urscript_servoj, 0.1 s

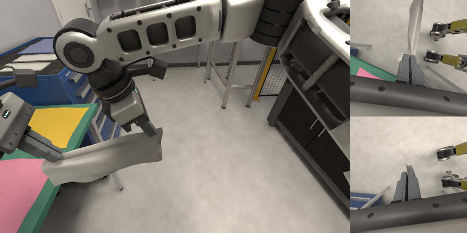R joints 111 13 -103 97 106 -101 -9, 391 -67 201, 0 -37 -93, -100 0 0, 2. L joints 129 49 -126 116 -55 58 -39, 391 132 201, 0 -38 -93, -100 0 0, 2. Torso joints 402. Base. Head -20 40. Camera 120 -30 465, 72 -26 -64, -34 -94 0
servoj([1.9397, 0.2184, -1.7925, 1.6992, 1.8559, -1.7714, -0.1574]) # right
rq_move(250) # right
servoj([2.2476, 0.8485, -2.1950, 2.0166, -0.9595, 1.0112, -0.6878]) # left
rq_move(251) # left
set_torso([0.402])
set_base([0.000, 0.000, 0.0000])
set_head([-0.3503, 0.6976])

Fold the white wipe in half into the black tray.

servoj([1.9392, 0.2127, -1.7932, 1.6935, 1.8560, -1.7739, -0.1576]) # right
rq_move(245) # right
servoj([2.2493, 0.8540, -2.1962, 2.0199, -0.9615, 1.0125, -0.6893]) # left
rq_move(250) # left
set_base([0.000, 0.000, -0.0251])
